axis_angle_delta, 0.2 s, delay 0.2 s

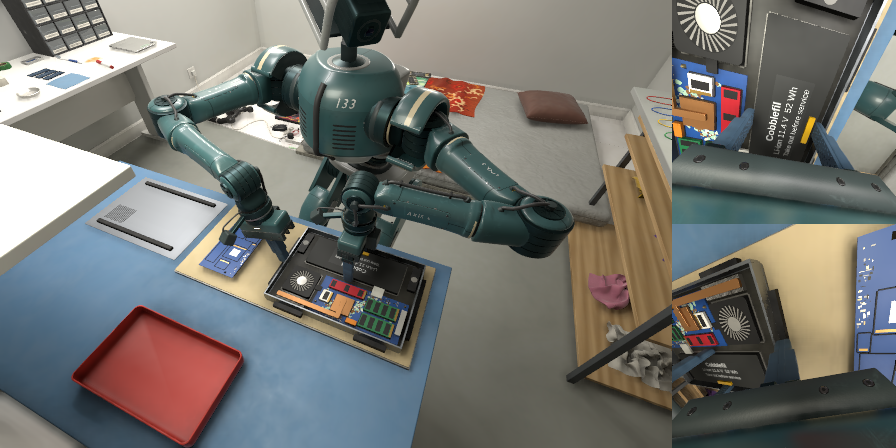R 392 86 36, -8 32 -94, 23 -92 -33, 0. L 303 228 34, 0 1 -100, -97 -25 0, 79. Base. Camera 689 463 637, -55 -41 -73, -61 80 0

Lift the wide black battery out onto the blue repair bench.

right position: -0.2 0.7 -0.1; rotation: 0.96 0.18 0.22 1.0; gripper: 0.0
left position: 0.3 0.2 1.2; gripper: 7.0
base: 0.0 0.0 0.0
